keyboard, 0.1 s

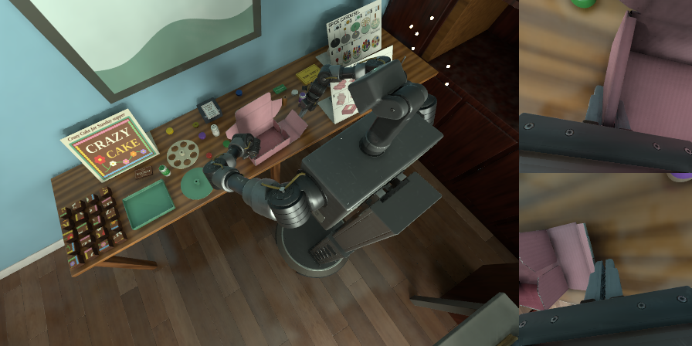R 178 1160 886, -35 93 -13, 75 36 56, 3. L -140 1199 656, -22 93 30, 82 1 57, 9. Base. Camera 1219, -5 91 41, 100 6 0

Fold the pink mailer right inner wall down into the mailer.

R> a7 r7 s5 j4 z33 L> a1 x2
